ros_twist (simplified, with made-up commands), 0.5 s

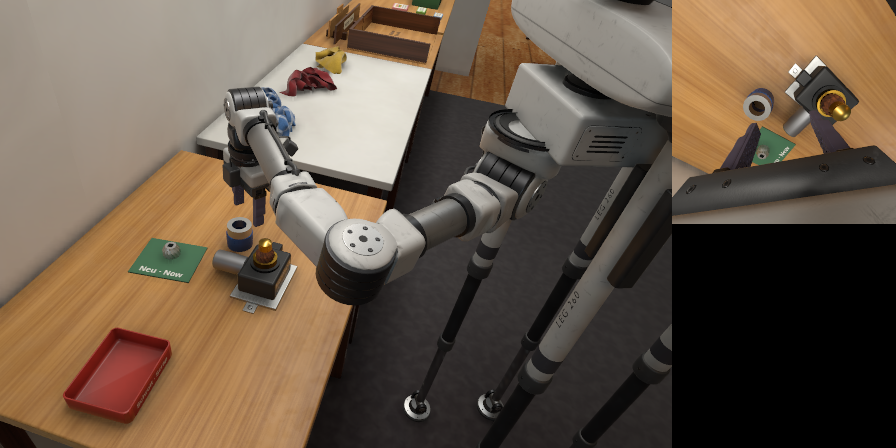R 692 -131 138, 1 -1 -100, -51 86 -1, 69. Base. Camera 661 617 718, -16 -76 -63, -99 12 10

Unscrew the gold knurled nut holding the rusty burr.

twist: {linear: {x: -0.049, y: 0.112, z: 0.020}, angular: {x: 0.01, y: -0.01, z: -1.88}}
gripper: {position: 0.040}
cmd_vel: {linear: {x: 0.000, y: 0.000}, angular: {z: 0.000}}
